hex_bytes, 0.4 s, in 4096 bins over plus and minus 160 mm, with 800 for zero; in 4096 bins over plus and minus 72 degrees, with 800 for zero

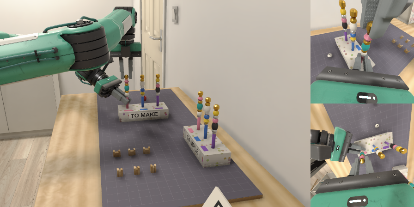R -107 268 1011, 0 100 0, 99 0 12, 18. L -109 366 1012, 78 48 -40, -45 0 -89, 9. Base. Camera 450, 0 35 94, 100 0 0

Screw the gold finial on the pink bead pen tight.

8088098047FF7FE3BDBB3800800800800800800FFF800800800
